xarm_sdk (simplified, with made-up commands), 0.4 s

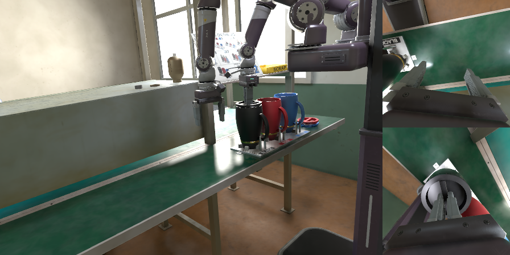R 348 141 973, 1 0 -100, 87 -49 1, 11. L 345 388 945, 0 0 -100, 34 94 0, 94. Base. Camera -418 1100 1197, 75 -61 -25, -64 -76 -9
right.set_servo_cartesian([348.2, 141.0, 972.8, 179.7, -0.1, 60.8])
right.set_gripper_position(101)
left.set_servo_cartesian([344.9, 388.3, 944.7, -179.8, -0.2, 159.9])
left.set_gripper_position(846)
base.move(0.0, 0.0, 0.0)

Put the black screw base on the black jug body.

right.set_servo_cartesian([347.5, 140.4, 972.1, 179.9, 0.7, 60.9])
right.set_gripper_position(479)
left.set_servo_cartesian([344.7, 388.1, 944.7, -179.8, -0.2, 159.9])
base.move(0.0, -0.1, 0.0)
